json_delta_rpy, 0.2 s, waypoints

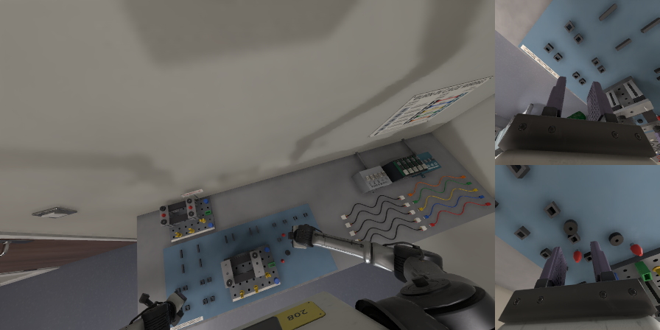R 173 -260 85, 0 0 -100, -92 39 0, 40. L 98 308 186, 0 0 -100, 63 -78 0, 36. Base. Camera 218 -19 1011, 41 -13 -90, -30 -95 0

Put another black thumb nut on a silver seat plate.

{"right": {"position": {"x": 0.9, "y": -17.1, "z": -18.0}, "rotation": {"roll": 0.0, "pitch": 0.0, "yaw": 6.5}}, "left": {"position": {"x": 0.0, "y": 0.1, "z": 0.0}}}
